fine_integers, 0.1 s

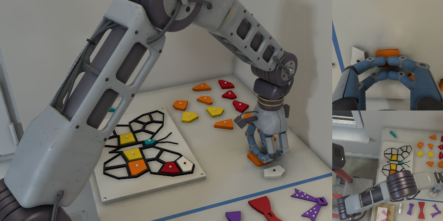R 870 214 807, 0 0 -100, -8 100 0, 1, tips 18 -10 130, 18 7 130, -18 7 131, -18 -7 131. Base. Camera 411 -519 1468, 23 82 -52, 95 -30 -5
86963,21354,80744,1286,-31352,11,110,1843,-995,13011,1842,715,13044,-1842,672,13077,-1842,-713,13065,0,0,0

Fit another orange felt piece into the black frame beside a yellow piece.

86966,21350,80716,1287,-31357,11,0,1843,-593,12839,1842,317,12805,-1842,258,12814,-1842,-299,12801,0,-1,0
